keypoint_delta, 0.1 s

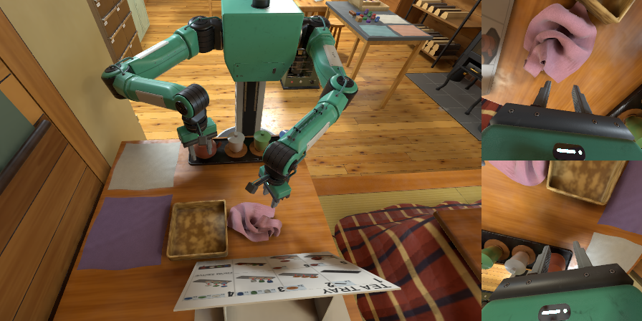R -121 550 497, 0 100 0, -87 1 -50, 46. L 114 639 379, 0 100 1, -43 -1 90, 43. Base. Camera 725, 2 76 65, 100 -2 0

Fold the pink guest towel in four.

R500500500500500500500500500 L500511499 B500500500
